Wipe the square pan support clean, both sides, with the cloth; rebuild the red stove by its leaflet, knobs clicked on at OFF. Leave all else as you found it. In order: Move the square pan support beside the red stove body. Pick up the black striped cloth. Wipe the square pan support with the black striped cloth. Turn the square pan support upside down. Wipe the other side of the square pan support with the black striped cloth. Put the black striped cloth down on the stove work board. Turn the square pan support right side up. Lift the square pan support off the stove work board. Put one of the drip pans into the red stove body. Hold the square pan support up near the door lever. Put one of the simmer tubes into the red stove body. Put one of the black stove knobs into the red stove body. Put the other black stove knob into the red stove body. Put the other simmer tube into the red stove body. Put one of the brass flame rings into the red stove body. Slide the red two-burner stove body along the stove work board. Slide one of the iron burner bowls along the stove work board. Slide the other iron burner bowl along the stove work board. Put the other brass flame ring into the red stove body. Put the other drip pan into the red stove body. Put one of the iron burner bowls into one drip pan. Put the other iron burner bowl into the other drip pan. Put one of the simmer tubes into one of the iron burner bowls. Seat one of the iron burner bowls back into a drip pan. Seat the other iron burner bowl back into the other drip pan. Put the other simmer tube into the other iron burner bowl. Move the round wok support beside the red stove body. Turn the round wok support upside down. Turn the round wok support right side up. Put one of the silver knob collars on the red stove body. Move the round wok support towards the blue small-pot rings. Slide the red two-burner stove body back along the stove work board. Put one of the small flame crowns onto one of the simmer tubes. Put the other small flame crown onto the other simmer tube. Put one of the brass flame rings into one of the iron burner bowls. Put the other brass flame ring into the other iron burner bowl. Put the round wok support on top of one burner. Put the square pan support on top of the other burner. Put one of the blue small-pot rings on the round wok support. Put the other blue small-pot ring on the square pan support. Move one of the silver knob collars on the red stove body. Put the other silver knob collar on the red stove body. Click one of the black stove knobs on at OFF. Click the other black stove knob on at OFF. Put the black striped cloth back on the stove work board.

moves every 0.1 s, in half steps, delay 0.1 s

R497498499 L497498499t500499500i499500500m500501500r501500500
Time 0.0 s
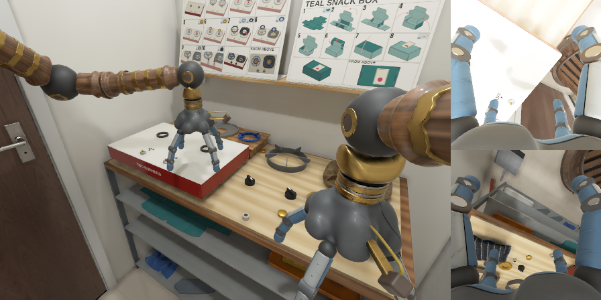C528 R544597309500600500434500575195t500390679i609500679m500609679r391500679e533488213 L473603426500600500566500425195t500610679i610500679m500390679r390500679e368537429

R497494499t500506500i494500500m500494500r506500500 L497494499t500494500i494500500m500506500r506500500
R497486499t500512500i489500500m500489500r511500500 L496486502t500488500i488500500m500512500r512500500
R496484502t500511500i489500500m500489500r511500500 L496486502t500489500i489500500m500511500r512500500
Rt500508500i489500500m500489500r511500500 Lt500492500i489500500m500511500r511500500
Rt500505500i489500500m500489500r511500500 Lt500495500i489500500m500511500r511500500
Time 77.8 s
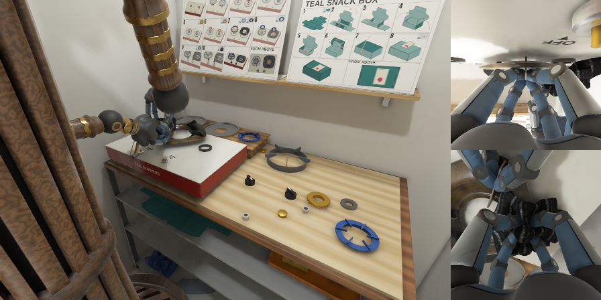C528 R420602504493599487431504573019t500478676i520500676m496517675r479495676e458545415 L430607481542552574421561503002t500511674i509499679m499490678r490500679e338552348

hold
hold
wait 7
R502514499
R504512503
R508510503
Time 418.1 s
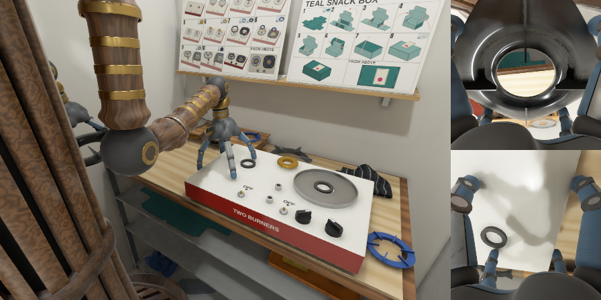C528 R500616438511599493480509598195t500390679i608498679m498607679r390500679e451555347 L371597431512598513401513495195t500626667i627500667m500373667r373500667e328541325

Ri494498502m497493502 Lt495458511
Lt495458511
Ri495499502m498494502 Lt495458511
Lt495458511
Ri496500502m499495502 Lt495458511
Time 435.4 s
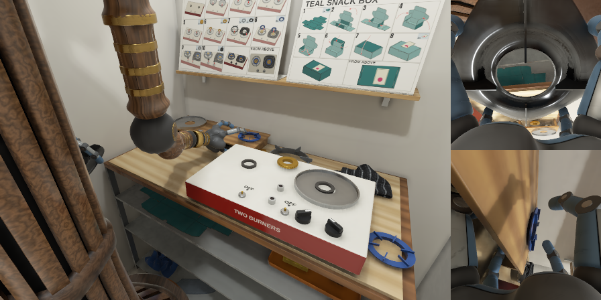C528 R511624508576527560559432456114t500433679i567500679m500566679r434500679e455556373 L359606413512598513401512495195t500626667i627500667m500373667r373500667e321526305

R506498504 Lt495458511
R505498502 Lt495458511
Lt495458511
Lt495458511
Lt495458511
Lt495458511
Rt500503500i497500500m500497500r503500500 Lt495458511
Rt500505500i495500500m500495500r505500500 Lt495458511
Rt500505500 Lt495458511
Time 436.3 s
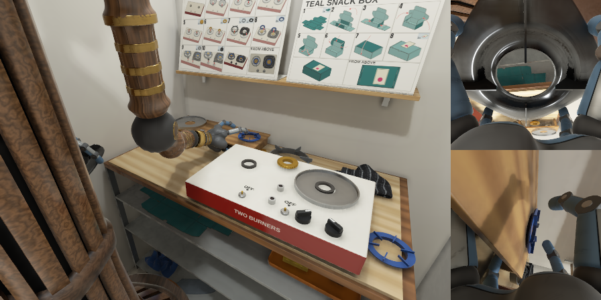C528 R512624509576527560559432457113t500433679i566500679m500566679r434500679e456556375 L359606413512598513401512495195t500626667i627500667m500373667r373500667e321526305

R499500498t500505500i495500500m500495500r505500500 Lt495458511
R499502498500502500500t500502500i497500500m500497500r503500500 Lt495458511
Rt500505499i492500499m500492499r508500499 Lt495458511
Rt500501500i499500500m500498500r502500500 Lt495458511
Rt500504499i495500499m500495499r506500499 Lt495458511
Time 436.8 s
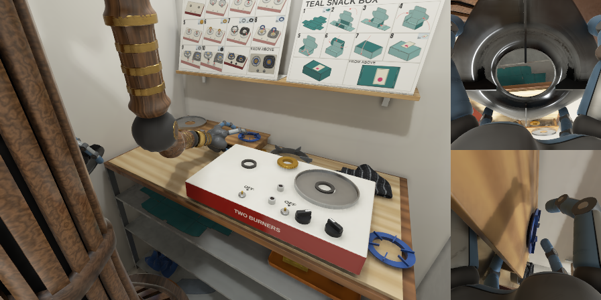C528 R512625509576527559558432456099t500440679i559500678m500559679r440500679e456556375 L359606413512598513401512495195t500626667i627500667m500373667r373500667e321526305

R499498498501500502500t500500501i502500501m500503501r499499501 Lt495458511
Lt495458511
Rr499498500 Lt495458511
Rm500501500 Lt495458511
Rt500501500 Lt495458511
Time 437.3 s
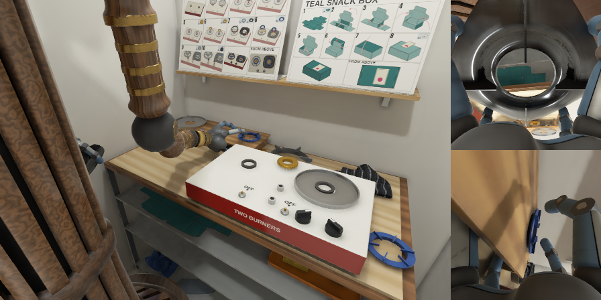C528 R512625509576527559559432456099t500440679i559500679m500559679r440500679e456556375 L359606413512598513401512495195t500626667i627500667m500373667r373500667e321526305

Lt495458511
Lt495458511
Lt495458511
Rt500501499r501499500 Lt495458511
R495498496 Lt495458511
R492498493 Lt495458511
R491498491 Lt495458511
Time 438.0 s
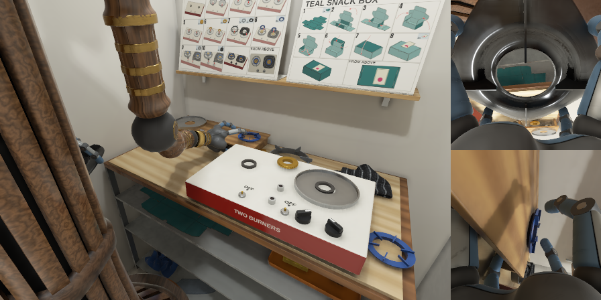C528 R512625508576527559559432456099t500441679i559500679m500559679r440500679e456556375 L359606413512598513401512495195t500626667i627500667m500373667r373500667e321526305

R487498488t500501500 Lt495458511
R483496484 Lt495458511
R479498481 Lt495458511
R477498481r502500500 Lt495458511
R473498478 Lt495458511
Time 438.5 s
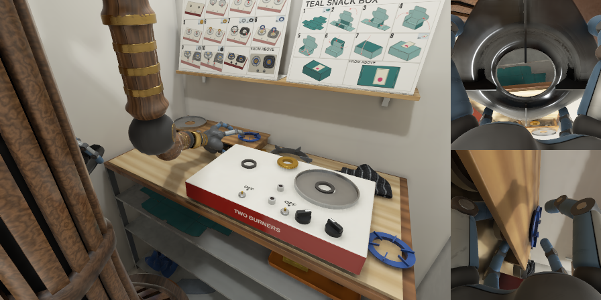C528 R507625505576528559559432456098t500441679i559500679m500559679r440499679e455557372 L359606413512598513401512495195t500626667i627500667m500373667r373500667e321526305

R472498476r500501500 Lt495458511
R472500476t500499500 Lt495458511
R472498476 Lt495458511
R472498476 Lt495458511
R472500476 Lt495458511
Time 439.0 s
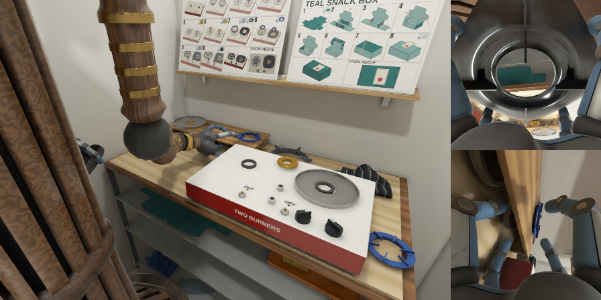C528 R500624499576528559559432456099t500441679i559500679m500559679r441500679e454557366 L359606413512598513401512495195t500626667i627500667m500373667r373500667e321526305

R470500477 Lt495458511
R472498476 Lt495458511
R472498476 Lt495458511
R472500476 Lt495458511
R473498478 Lt495458511
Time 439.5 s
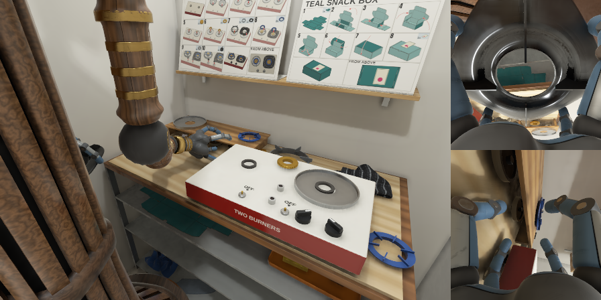C528 R492624493576528559559432456099t500440679i559500679m500559679r441500679e454557361 L359606413512598513401512495195t500626667i627500667m500373667r373500667e321526305

R475498477 Lt495458511
R476500479 Lt495458511
R480500483 Lt495458511
R486498489 Lt495458511
R492500493 Lt495458511
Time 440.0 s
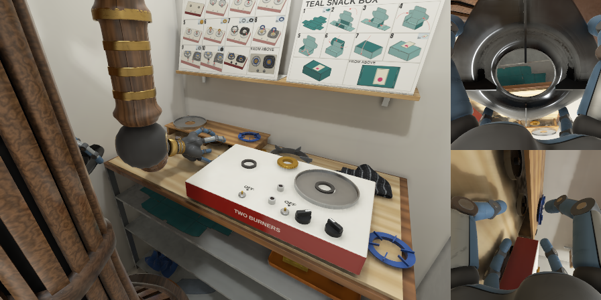C528 R485624488576527559559432456099t500440679i559500679m500559679r441500679e454556357 L359606413512598513401513495195t500626667i627500667m500373667r373500667e321526305

Lt495458511
Lt495458511
R500498500 Lt495458511
Lt495458511
Rt500497500i504500500m500504500r496500500 Lt495458511
R505498502t500495500i506500500m500506500r494500500 Lt495458511
R513498507498500501500 Lt495458511
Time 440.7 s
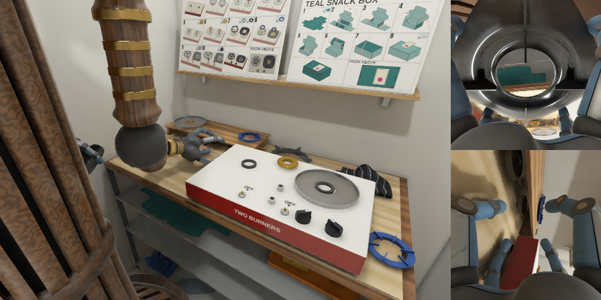C528 R485624487576527559559432456102t500439679i561500679m500561679r439500679e454556357 L359606413512598513401513495195t500626667i627500667m500373667r373500667e321526305

R521498514 Lt495458511
R526496520 Lt495458511
R532496524498498501500 Lt495458511
R535498525 Lt495458511
R535500525498500501500 Lt495458511
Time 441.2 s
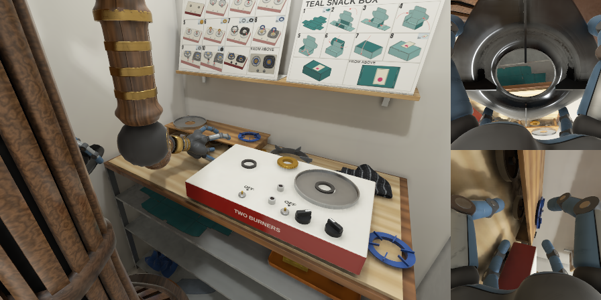C528 R491624492575529559559432457109t500436679i564500679m500565679r435500679e454556359 L359606413512598513401513495195t500626667i627500667m500373667r373500667e321526305

R533500526 Lt495458511
R532500524 Lt495458511
R531502520 Lt495458511
R528500519 Lt495458511
R524500517 Lt495458511
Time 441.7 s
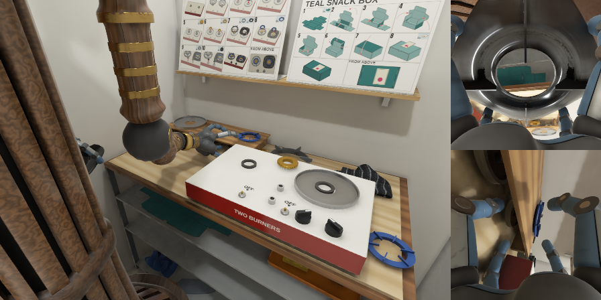C528 R500624499575529559559432458109t500436679i564500679m500565679r435500679e454557365 L359606413512598513401513495195t500626667i627500667m500373667r373500667e321526305

R523500515 Lt495458511
R521500514 Lt495458511
R518498513 Lt495458511
R518498513 Lt495458511
R521498514 Lt495458511
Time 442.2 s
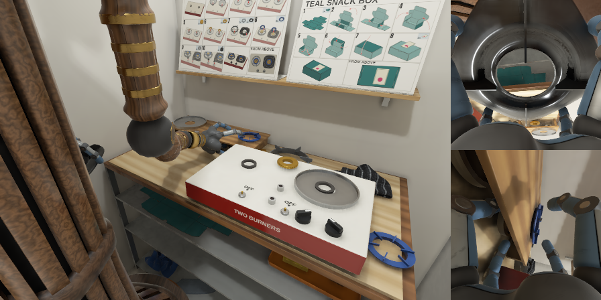C528 R506624504575529559560432458109t500436679i564500679m500565679r435500679e455557369 L359606413512598513401512495195t500626667i627500667m500373667r373500667e321526305

R520498512 Lt495458511
R515498512 Lt495458511m500567512
R513498509 Lt495458511
R510498506 Lt495458511
R505500502 Lt495458511
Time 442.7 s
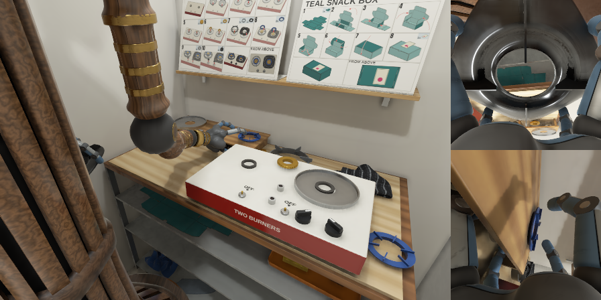C528 R511624507575529559560432458109t500436679i564500679m500565679r435500679e455556373 L359606413512598513401512495195t500626667i627500667m500373667r373500667e321526305

R503498501 Lt495458511
Lt495458511
Lt495458511
Lt495458511
Rt500503500i496500500m500497500r503500500 Lt495458511
R499500498t500505500i495500500m500495500r505500500 Lt495458511
Ri495500500m500495500r505500500 Lt495458511
